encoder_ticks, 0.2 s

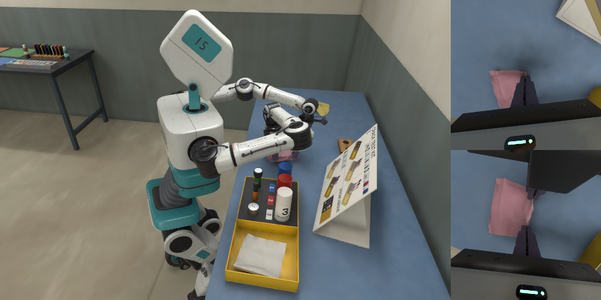R joints 105 15 -102 100 -85 78 -86, 437 -11 30, 13 0 -99, -16 -99 -2, 2. L joints 103 -12 -118 39 -54 89 36, 529 -30 32, -14 4 -99, -16 -99 -2, 3. Torso joints 280. Base. Camera -168 -1048 888, 27 78 -57, 94 -33 -1
3239,2218,883,3191,1080,2939,1064,2,3214,1911,709,2490,1428,3063,2461,3,280,0,0,2048

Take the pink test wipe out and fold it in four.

3250,2202,895,3170,1100,2959,1057,0,3227,1921,715,2496,1431,3074,2457,0,280,0,0,2048
